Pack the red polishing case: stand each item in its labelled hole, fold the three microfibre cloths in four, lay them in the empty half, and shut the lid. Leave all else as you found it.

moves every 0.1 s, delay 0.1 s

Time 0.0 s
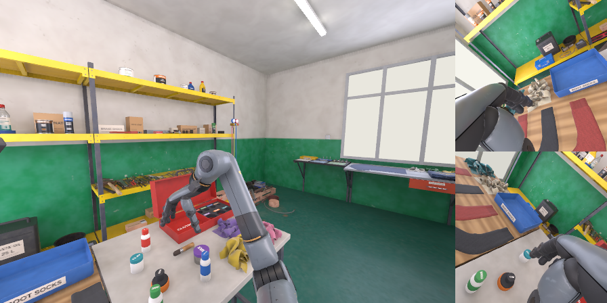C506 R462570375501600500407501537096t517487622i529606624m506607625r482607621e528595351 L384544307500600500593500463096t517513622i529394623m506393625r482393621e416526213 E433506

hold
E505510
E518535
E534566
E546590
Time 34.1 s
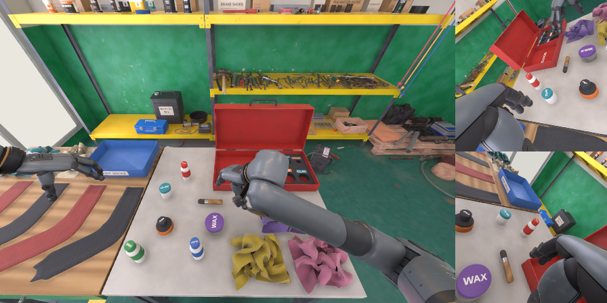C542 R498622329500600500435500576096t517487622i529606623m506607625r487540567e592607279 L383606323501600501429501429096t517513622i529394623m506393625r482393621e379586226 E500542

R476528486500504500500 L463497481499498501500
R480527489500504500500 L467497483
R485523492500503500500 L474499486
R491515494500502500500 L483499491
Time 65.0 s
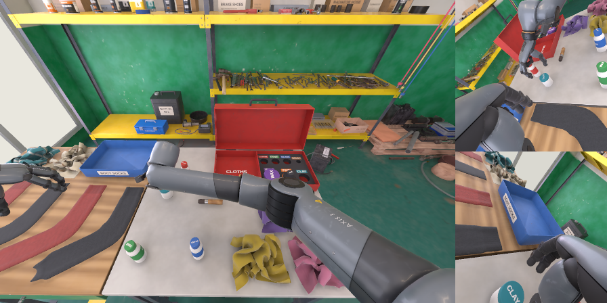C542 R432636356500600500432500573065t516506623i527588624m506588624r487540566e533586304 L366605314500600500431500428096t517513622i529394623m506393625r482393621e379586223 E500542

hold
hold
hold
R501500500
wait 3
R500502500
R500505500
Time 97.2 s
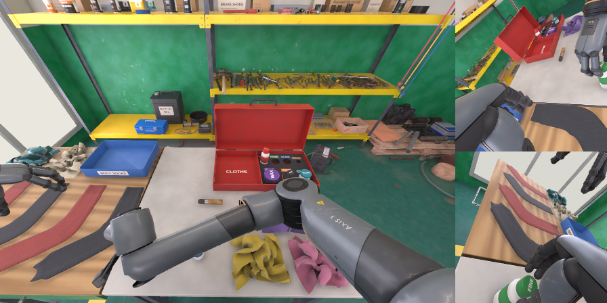C542 R427637295500600500411500545026t516526624i525568625m506569625r487540566e538587305 L366605314500600500431500428096t517513622i529394623m506393625r482393621e379586223 E500542

Rt501502499i500499499m500498499
Rt501507498i500497499m500497499r500500499
Rt502514496i500494498m500495498r500500497
Rt502517495i499490498m500492497
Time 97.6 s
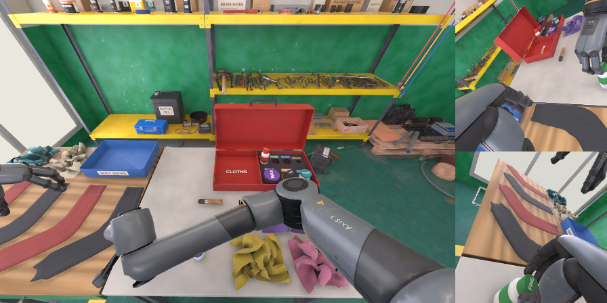C542 R427637295500600500411500545020t517530623i525567624m506566624r487540564e539587305 L366605314500600500431500428096t517513622i529394623m506393625r482393621e379586223 E500542

Rr500500497
Rt501516495i499490497m500493497r500500497
Rt501513497i499491498m500494498r500500497
Rt501510497i499493498m500495498r500500497
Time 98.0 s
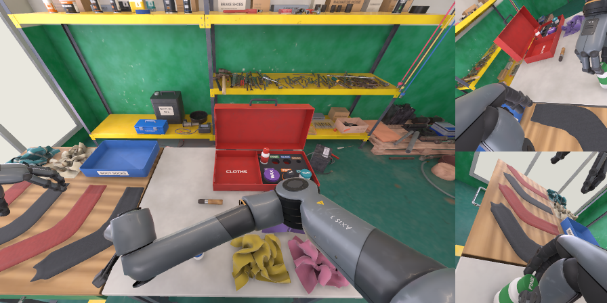C542 R427637295500600500411500545019t516530623i525566624m506565624r487540561e539587305 L366605314500600500431500428096t517513622i529394623m506393625r482393621e379586223 E500542

Rr500500497
hold
Rr500501498
hold
R500497500
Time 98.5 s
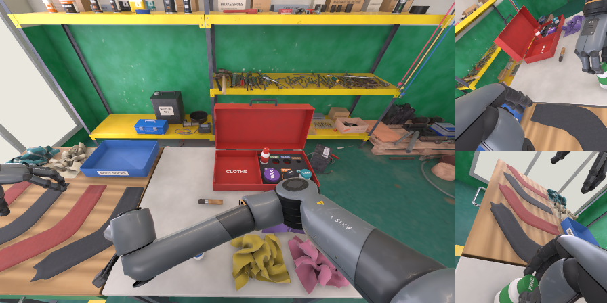C542 R427637295500600500411500545020t516529623i525566624m506565624r487541558e539587305 L366605314500600500431500428096t517513622i529394623m506393625r482393621e379586223 E500542

R501491500m500496499r500501499
R501481500
R500471500e500485507
R501461501t502512497m500495498r500501499
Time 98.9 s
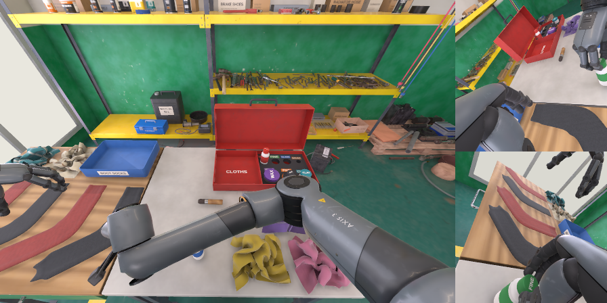C542 R427628295500600500411500545020t516529623i525566624m506565624r487542557e538584306 L366605314500600500431500428096t517513622i529394623m506393625r482393621e379586223 E500542

R504454503t502514496i499492498m500494498
R513460511500503500500t502516496i499491498m500493498r500501500
R525475523500506500500t502516495m500493497
R534488531500508500500
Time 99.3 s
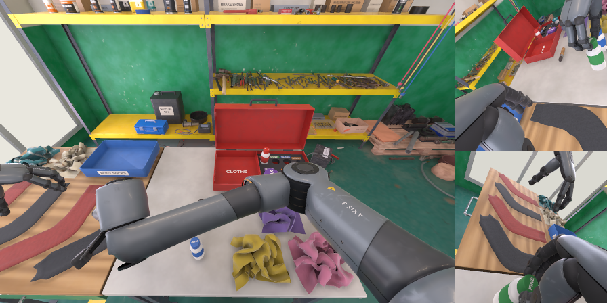C542 R433614301500600500413500549019t516530623i525566625m506565624r486543556e544578310 L366605314500600500431500428096t517513622i529394623m506393625r482393621e380586223 E500542

R537496534500508500500i499490497
R537499535500508500500
R536498535500509500500e534497500
R536498534500509499500e533495499
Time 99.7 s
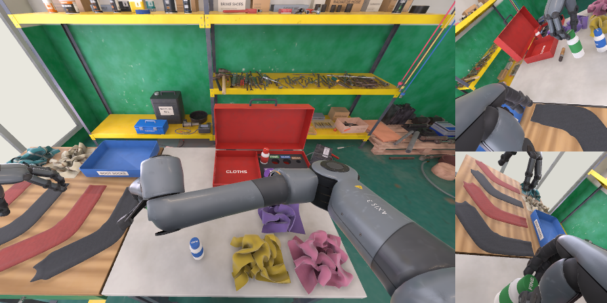C542 R451613319499600500421499562019t516530623i525566624m506565624r486543556e559578311 L366605314500600500431500428096t517513622i529394623m506393625r482393621e379586223 E500542

R536499534500509499500e531497497
R537499534500508500500e530498495
R537498534500508500500e530497494
R538499533500508499500e529497493
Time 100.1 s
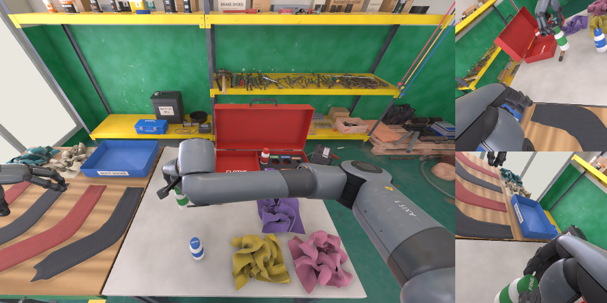C542 R464612333499600500429499570019t516530623i525566624m506565624r486543556e573577309 L366605314500600500431500428096t517513622i529394623m506393625r482393621e379586222 E500542

R539499531500507499500e528496492
R540500530500507500500e529496490
R540500530501507500500e528495489
R541500529500507500500
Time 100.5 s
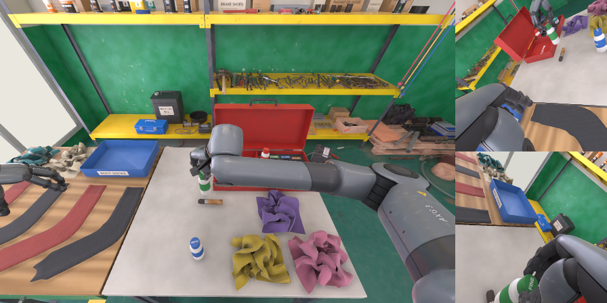C542 R482612347499600500437499577019t516529623i525566624m506565624r486543556e586575305 L366605314500600500431500428096t517513622i529394623m506393625r482393621e379586223 E500542

R541500529500506499500
R541500529500506499500
R540499529500506500500
R541499530501506500500
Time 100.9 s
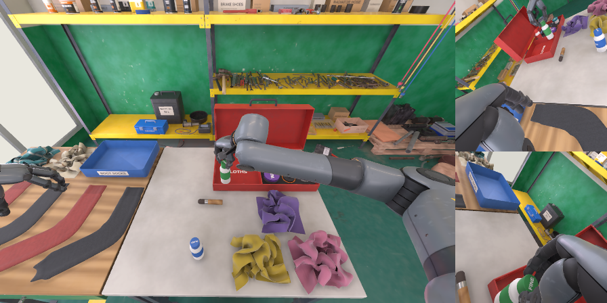C542 R499613360500600500444500583019t516529623i525566624m506565624r486543556e595573300 L366605314500600500431500428096t517513622i529394623m506393625r482393621e379586223 E500542

R541500529500506500500
R541501529500506500500e513492492
R540500529501506500500e511490494
R540499529500506500500e508494495
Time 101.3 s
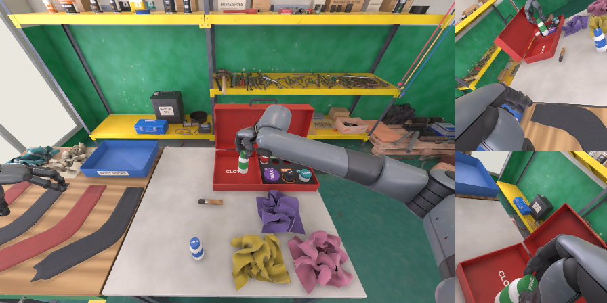C542 R517613374500600500452500588019t516529623i525566624m506565624r486543556e601570297 L366605314500600500431500428096t517513622i529394623m506393625r482393621e379586223 E500542

R541499529500507500500e506496496
R541500529500507500500
R540499529501506500500
R540500529501506500500
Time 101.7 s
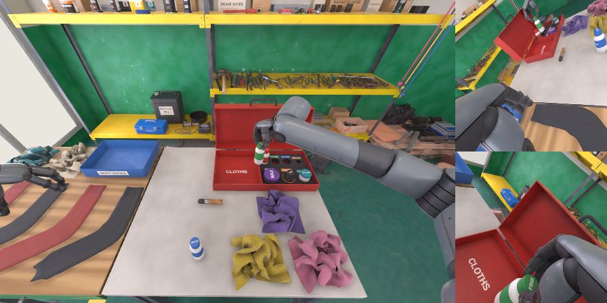C542 R535613388500600500461500592019t516529623i525566624m506565624r486543557e603568296 L366605314500600500431500428096t517513622i529394623m506393625r482393621e379586223 E500542

R540500529500506500500
R540503528500506500500
R538508527501506499500
R530518521501505499500
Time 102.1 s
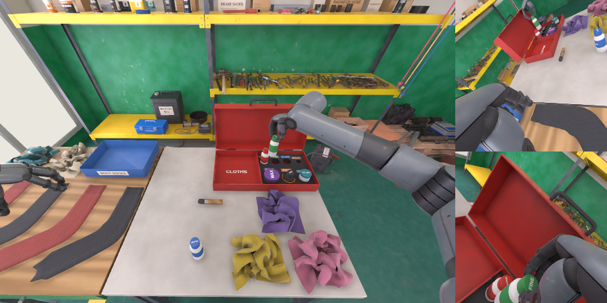C542 R554616402500600500470500595019t516529623i525566624m506565624r486543556e601568297 L366605314500600500431500428096t517513622i529394623m506393625r482393621e379586223 E500542

R516528511
R505530504
R501521501e497506501
R500511499
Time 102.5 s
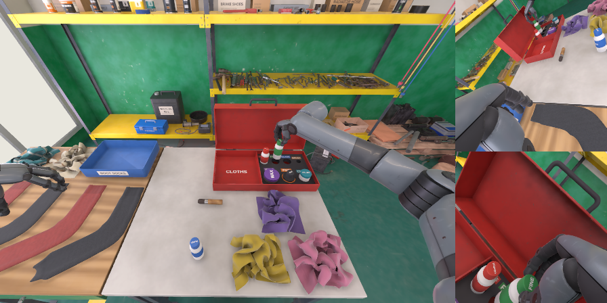C542 R556627404500600500471500596019t516529623i525566624m506565624r486543557e599572298 L366605314500600500431500428096t517513622i529394623m506393625r482393621e379586222 E500542

R500503499
hold
hold
hold
R500500500500500501500
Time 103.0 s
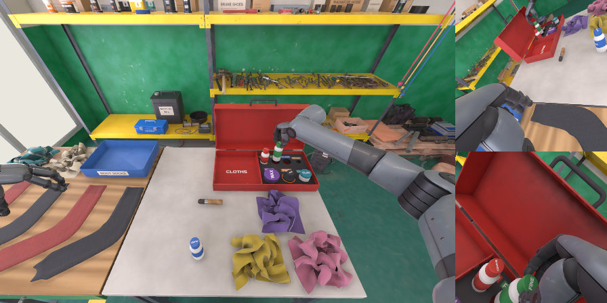C542 R556628404500600501471500596019t516529623i525566624m506565624r486543557e599572298 L366605314500600500431500428096t517513622i529394623m506393625r482393621e379586222 E500542

R500502499
R501504497501500502500
R501505496
R501503497501500502500
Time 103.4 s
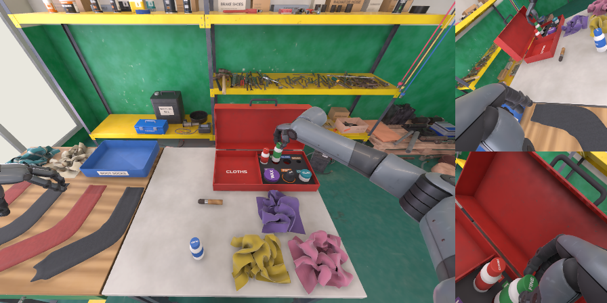C542 R556629403498600501471498596019t516529623i525566624m506565624r486543557e600574297 L366605314500600500431500428096t517513622i529394623m506393625r482393621e379586222 E500542

R500501499
hold
hold
R500500499
hold
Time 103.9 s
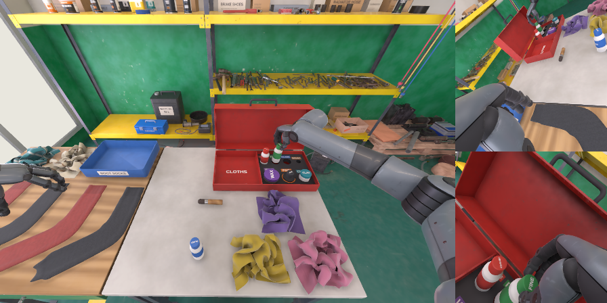C542 R556630403496600502471497596019t516529623i525566624m506565624r486543557e600574296 L366605314500600500431500428096t517513622i529394623m506393625r482393621e379586223 E500542

hold
R500501500
R500502500
R500504499
R501505499
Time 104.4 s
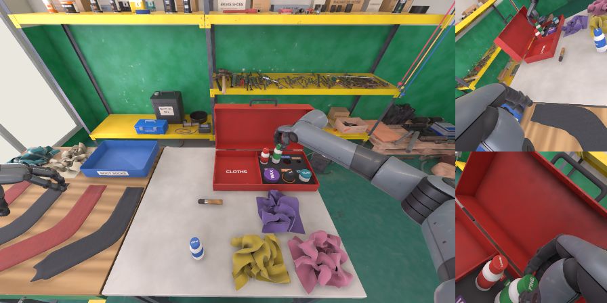C542 R556631403496600502471497596019t516529623i525566624m506565624r486543556e600575296 L366605314500600500431500428096t517513622i529394623m506393625r482393621e379586222 E500542

R501505500
R500503500
hold
hold
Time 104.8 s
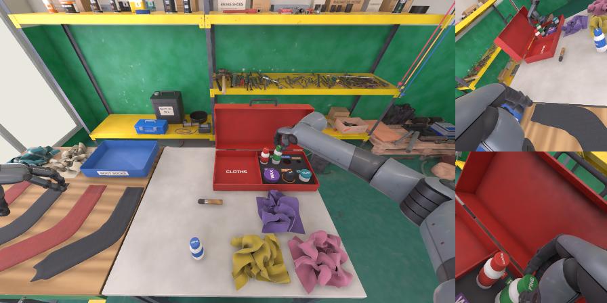C542 R556633403496600502471497596019t516529623i525566624m506565624r486543556e600575296 L366605314500600500431500428096t517513622i529394623m506393625r482393621e379586222 E500542

hold
R500500500
R500502500
R500504500
R500506500
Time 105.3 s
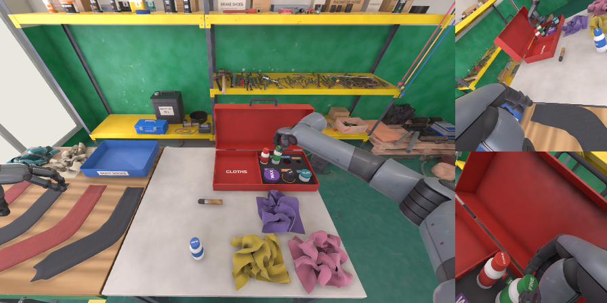C542 R556633403496600502471497596019t516529623i525566624m506565624r486543557e600576296 L366605314500600500431500428096t517513622i529394623m506393625r482393621e379586223 E500542

R500508500
R500508499
R500505499
R500503500
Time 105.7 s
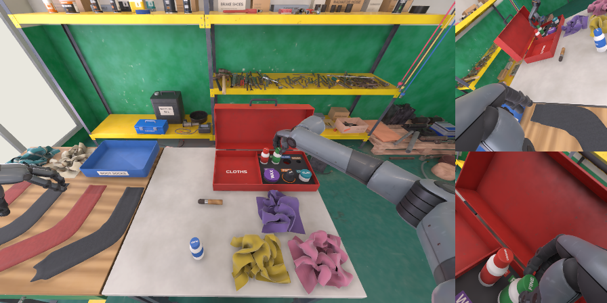C542 R556637403496600502471497596019t516529623i525566624m506565624r486543557e599577296 L366605314500600500431500428096t517513622i529394623m506393625r482393621e379586222 E500542

hold
hold
hold
Rt501511497i500493498m500495498
Rt500504499i500497499m500498499
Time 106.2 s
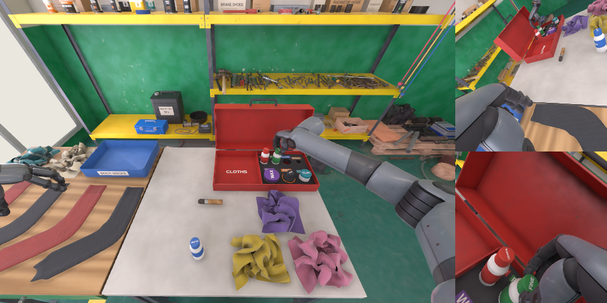C542 R556637403496600502471497596019t516529623i525566624m506565624r486543557e599577296 L366605314500600500431500428096t517513622i529394623m506393625r482393621e379586223 E500542

Rt500499500i500501500m500501500
Rt500499500i500501500m500501500
Rt500498500i500502500m500502500
Rt500498500i500502500m500502500
Rt500494500i501506500m500506500r500499502
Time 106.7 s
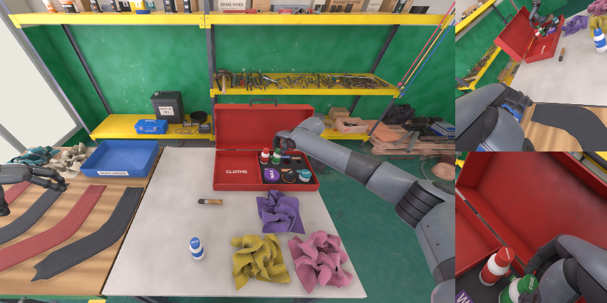C542 R556637403496600502471497596024t516527623i525568624m506567624r486543557e599577296 L366605314500600500431500428096t517513622i529394623m506393625r482393621e379586223 E500542

Rt501491500i501508500m500509500r500499505
Ri501506500r500497506
Rm500504500r500498506
R500500500m500501501r500499505
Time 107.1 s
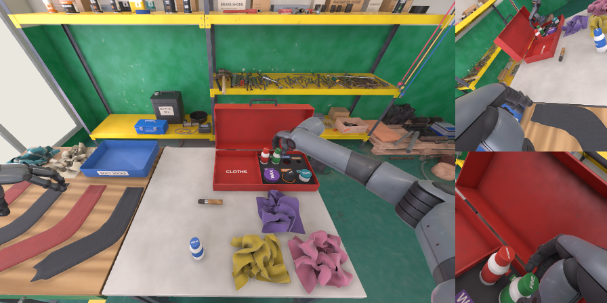C542 R556637403496600502471497596040t517519623i526576624m506576624r487541562e599577296 L366605314500600500431500428096t517513622i529394623m506393625r482393621e379586223 E500542

hold
Rr500500502
Rt500499501
hold
R500499500
R500494500
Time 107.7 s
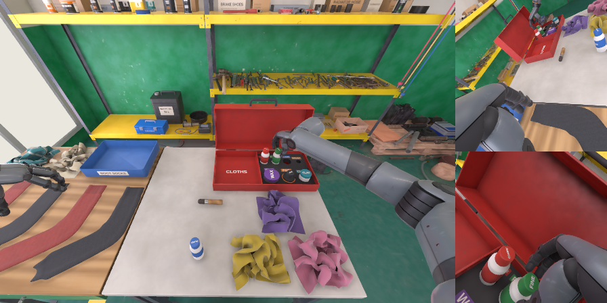C542 R556637403496600502471497596043t517517624i526576624m506576625r487540566e599577296 L366605314500600500431500428096t517513622i529394623m506393625r482393621e379586223 E500542

R500487500499501499500
R500477499
R498467498499500498500
R491463491499497498500
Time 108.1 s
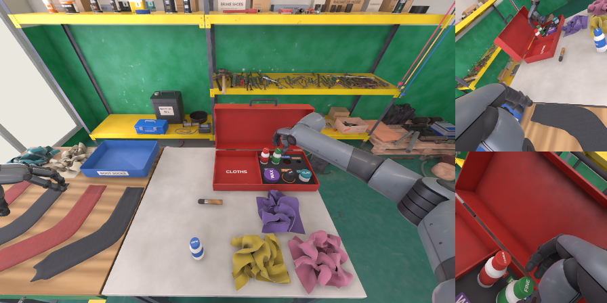C542 R556630403498600501472498596042t517517624i526576624m506576625r487540566e600573296 L366605314500600500431500428096t517513622i529394623m506393625r482393621e379586222 E500542

R483467482499495498500e511483495
R476480473499493499500e512488493
R470492466500491500500
R467499463500490500500
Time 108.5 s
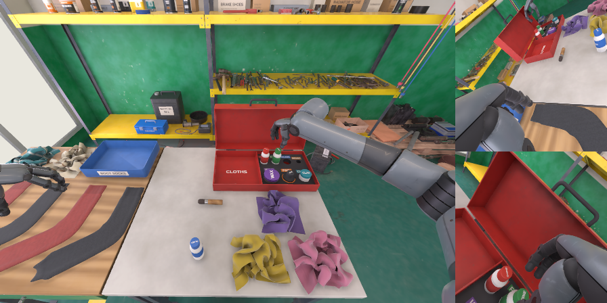C542 R548618393500600500464500593042t517517624i526576624m506576625r487540566e606569293 L366605314500600500431500428096t517513622i529394623m506393625r482393621e379586223 E500542

R467500463499489500500
R467501463499489500500
R467500464500489500500
R467500463499490500500
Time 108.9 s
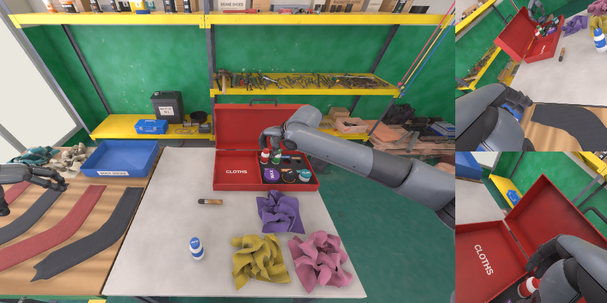C542 R534618376500600501449500586042t517517624i526576624m506576625r487540566e609570289 L366605314500600500431500428096t517513622i529394623m506393625r482393621e379586223 E500542

R467500463499490500500
R467500464499490500500e501500499
R467500464499490500500e499501501
R467500463500489500500e497504502
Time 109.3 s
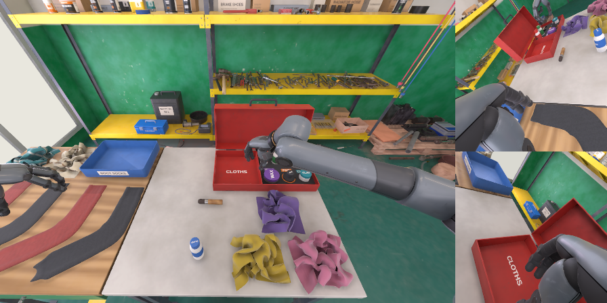C542 R520618360501600500437500577042t517517624i526576624m506576625r487540566e609570289 L366605314500600500431500428096t517513622i529394623m506393625r482393621e379586223 E500542

R467500463500489501500e496505503
R467500463499490501500e494505505
R467500463499490500500
R467500463500490500500
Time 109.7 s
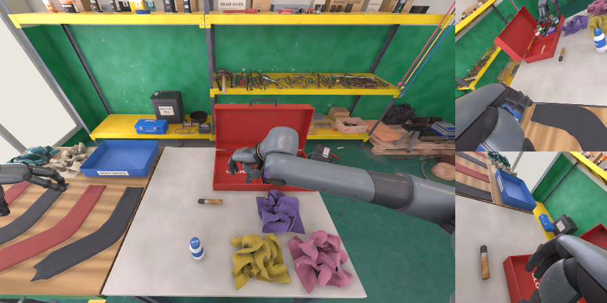C542 R504618341500600500424500565042t517517624i526576624m506576625r487540566e607573291 L366605314500600500431500428096t517513622i529394623m506393625r482393621e379586223 E500542

R467500463500490500500
R467500463499489500500
R467500463499489500500
R469501462500490500500
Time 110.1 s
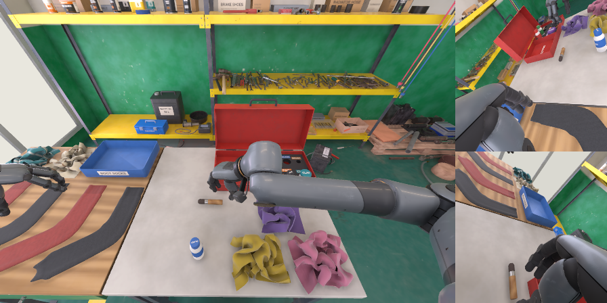C542 R491618326500600500415500553042t517517624i526576624m506576625r487540566e600577295 L366605314500600500431500428096t517513622i529394623m506393625r482393621e379586223 E500542

R472503459500490500500
R475505458500489500500
R477508459500489500500e483510508
R483516468499492500500
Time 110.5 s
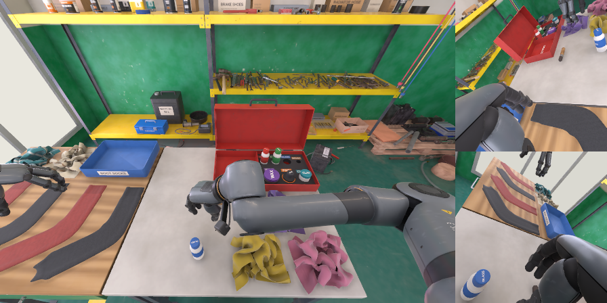C542 R480619307500600501408500539042t517517624i526576624m506576625r487540566e592582299 L366605314500600500431500428096t517513622i529394623m506393625r482393621e379586223 E500542

R488523479499495500500
R494521489500497501500
R499515496
R501507499
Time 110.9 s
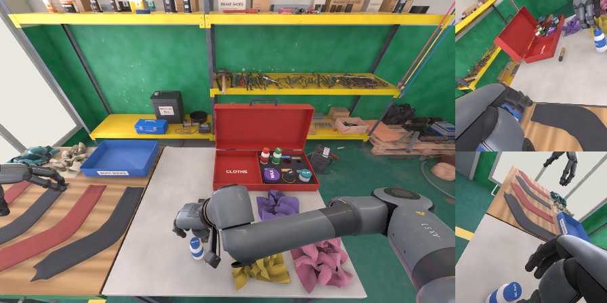C542 R476628299500600500405500532042t517517624i526576624m506576625r487540566e589588298 L366605314500600500431500428096t517513622i529394623m506393625r482393621e379586223 E500542

hold
R500500500
hold
hold
hold
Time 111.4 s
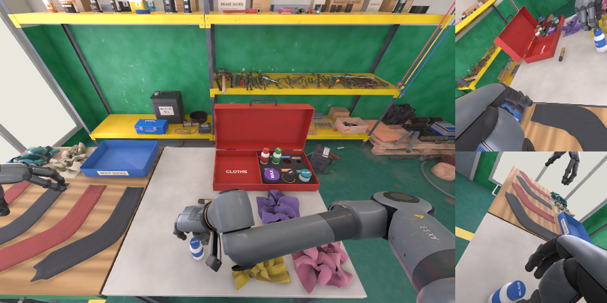C542 R476628299500600500405500532042t517517624i526576624m506576625r487540566e589588297 L366605314500600500431500428096t517513622i529394623m506393625r482393621e379586223 E500542

R500502500
R500505500
R499510500500500499500
R499514500
R499515500
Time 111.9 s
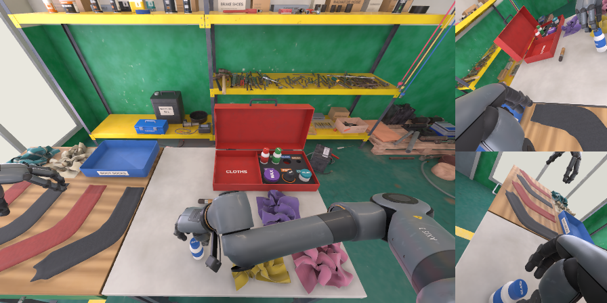C542 R475632299501600500405501532042t517517624i526576624m506576625r487540566e589590297 L366605314500600500431500428096t517513622i529394623m506393625r482393621e379586223 E500542

R499514500
R499511500
R500507500
hold
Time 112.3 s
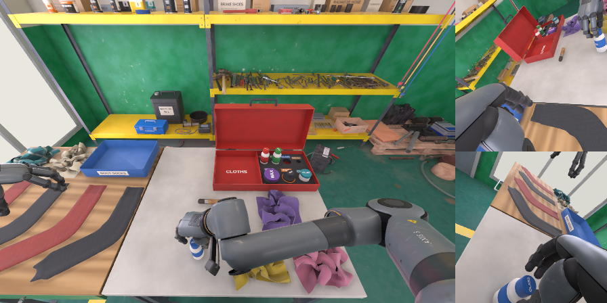C542 R475637299501600500405501532042t517517624i526576624m506576625r487540566e588592295 L366605314500600500431500428096t517513622i529394623m506393625r482393621e379586223 E500542

hold
hold
Rt500506500i500495500m500494500
R500500500t500512500i499489500m500489500
Rt500513500i499489500m500488500
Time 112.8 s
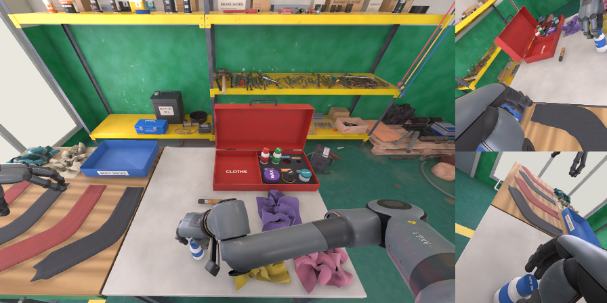C542 R475637299501600500405500532027t517525624i526569625m506568625r487540566e588592295 L366605314500600500431500428096t517513622i529394623m506393625r482393621e379586223 E500542

Rt500505499i499495500m500498499
Rt501504499m500498499
Rt501511497i500496499m500496498r500500497
Rt502517495i499492498m500492498
Ri499491497r500500497
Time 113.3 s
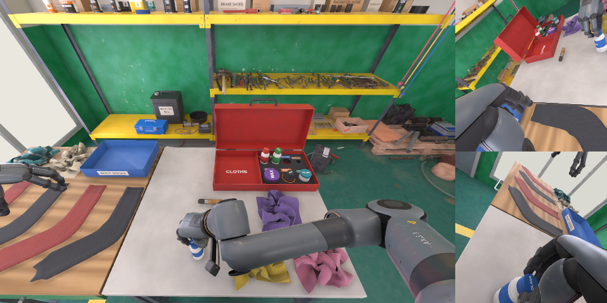C542 R475637299500600500405500532020t517529623i525567625m506565624r487540565e588592295 L366605314500600500431500428096t517513622i529394623m506393625r482393621e379586223 E500542

Rt501514496m500493498r500500497
Rt501510497i499492498m500494498r500500497
Rr500500497
Rt501511497m500495498r500500497
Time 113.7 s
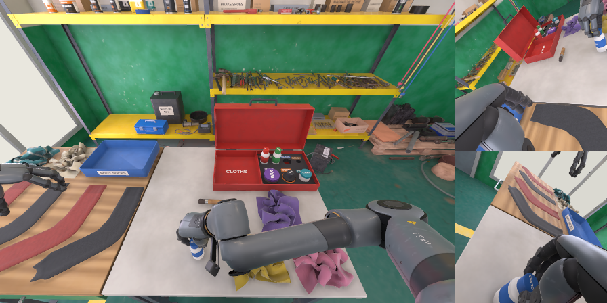C542 R475637299500600500405500532019t517529623i525567624m506564624r487540561e588592295 L366605314500600500431500428096t517513622i529394623m506393625r482393621e379586223 E500542

hold
hold
R500494500r500501498
R500487500
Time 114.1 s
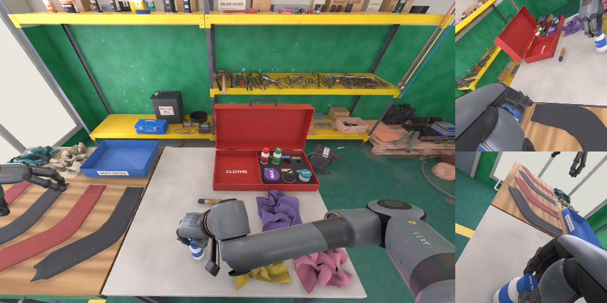C542 R475637299501600500405501532019t517529623i525566624m506564624r487540558e588592295 L366605314500600500431500428096t517513622i529394623m506393625r482393621e379586223 E500542

R501477501
R504469503499500500500t501513497r500502499
R513467512499503500500t502515496i499492498m500494498e512477505
R523470521500506500500t502516496i499491498m500493498e521475499
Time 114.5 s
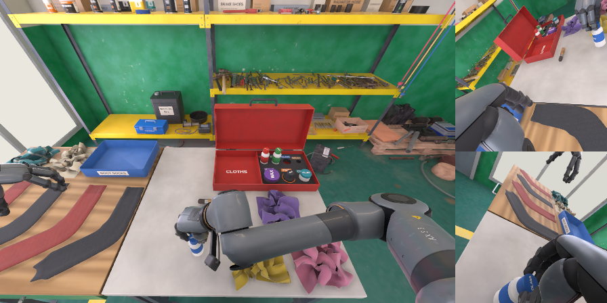C542 R478625301500600500406501534019t517529623i525566625m506564624r486543556e591585298 L366605314500600500431500428096t517513622i529394623m506393625r482393621e380586223 E500542

R530477527500508500500t502517495i499490497
R533483530500509500500m500493497
R534485531500510500500
R533486532500510500500
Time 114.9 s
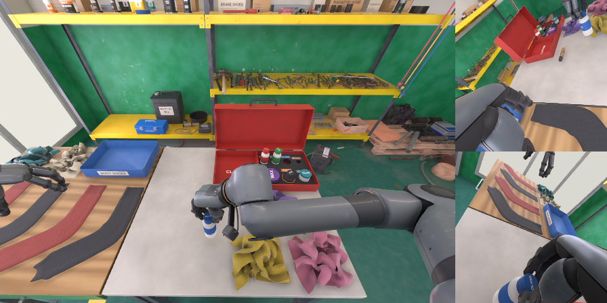C542 R489617313500600500411500545019t517529623i525566625m506563624r486543556e602576293 L366605314500600500431500428096t517513622i529394623m506393625r482393621e379586223 E500542

R534487532500509500500
R535490531500509500500
R536494531500509500500
R537496531500510499500
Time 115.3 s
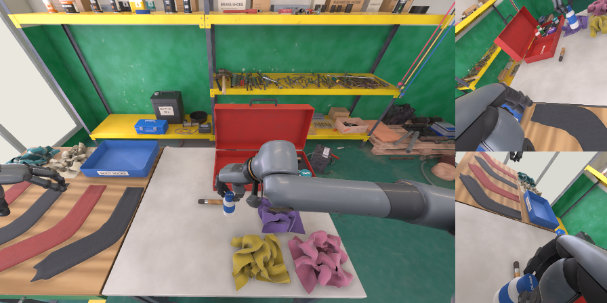C542 R506613329500600499419500558019t517529623i525566624m506563624r486543556e612569286 L366605314500600500431500428096t517513622i529394623m506393625r482393621e379586223 E500542

R537498531501510499500
R536499531500509500500
R536498531500509500500e510487488
R537498531501510499500e508487490
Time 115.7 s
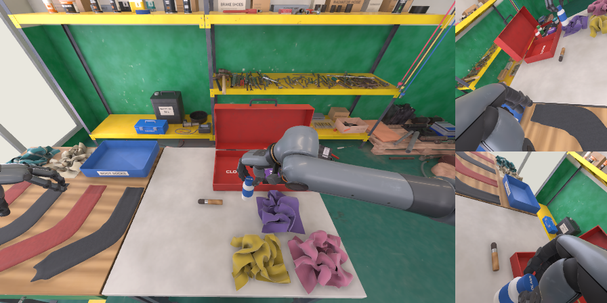C542 R520612342500600499427501568019t517529623i525566624m506563624r486543556e617564280 L366605314500600500431500428096t517513622i529394623m506393625r482393621e379586223 E500542

R537499531501510499500
R536499530500509500500
R537499530500509500500
R537498531500509500500
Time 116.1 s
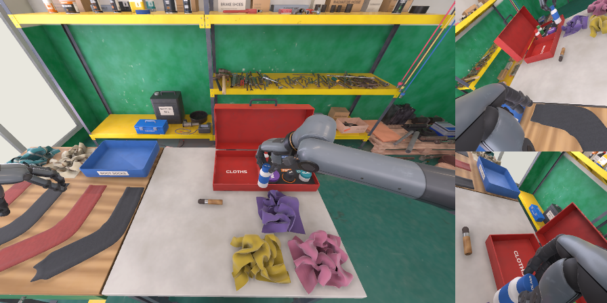C542 R538612358500600499439501579019t517529623i525566624m506563624r486543556e619561277 L366605314500600500431500428096t517513622i529394623m506393625r482393621e379586223 E500542

R537498531501510500500
R536498530501510500500
R536499530500509500500
R536498531500509500500
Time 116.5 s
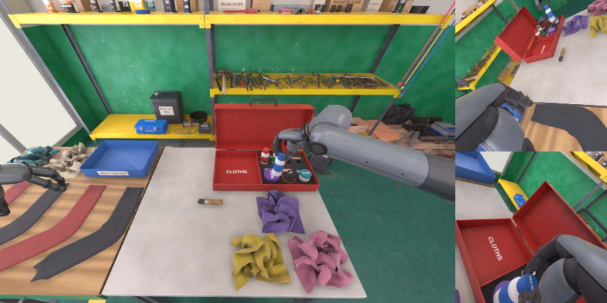C542 R553611372500600499451501587019t517529623i525566624m506563624r486543556e619560278 L366605314500600500431500428096t517513622i529394623m506393625r482393621e379586223 E500542

R533499534500509500500
R529500537501509499500
R523501541501509499500e485504522
R517504542500508500500
